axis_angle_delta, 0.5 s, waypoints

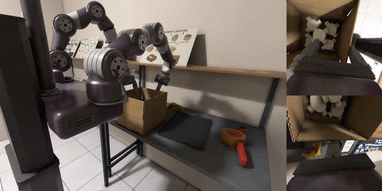R 585 -49 195, 0 37 -93, -42 84 34, 0. L 368 -4 200, 0 -37 -93, -100 -1 1, 94. Base. Camera -200 -561 456, 74 60 -30, 64 -77 2

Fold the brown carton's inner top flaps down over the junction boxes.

right position: -5.7 0.0 -3.1; rotation: -0.27 0.30 -0.92 0.4
left position: 2.3 0.0 -0.6; rotation: -0.60 -0.80 -0.10 0.5
base: 0.0 0.0 0.0
